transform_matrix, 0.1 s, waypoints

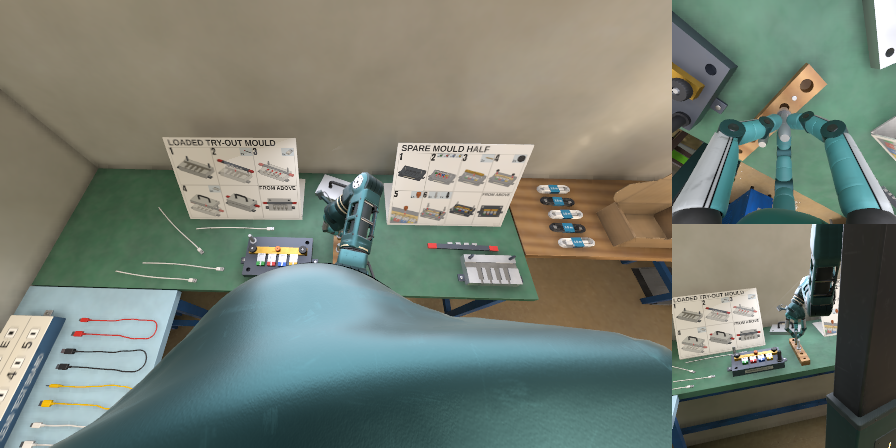R 460 -117 79, 0 0 -100, -5 -100 0, 8, tips 0 -12 151, 11 6 152, -10 6 152. Base. Camera 92 -15 861, 45 -11 -89, -24 -97 0
matrix: 0.999 -0.046 0.003 0.460 -0.046 -0.999 0.000 -0.117 0.003 0.000 -1.000 0.079; gripper: 0.008; thumb: 0.000 -0.012 0.151; index: 0.011 0.006 0.152; middle: -0.010 0.006 0.152
base: 0.000 0.000 0.000

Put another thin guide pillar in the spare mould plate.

matrix: 0.999 -0.047 -0.005 0.460 -0.047 -0.999 0.001 -0.117 -0.005 -0.001 -1.000 0.082; gripper: 0.020; thumb: 0.000 0.011 0.136; index: -0.019 -0.012 0.127; middle: 0.019 -0.011 0.128
base: 0.000 0.000 -0.001
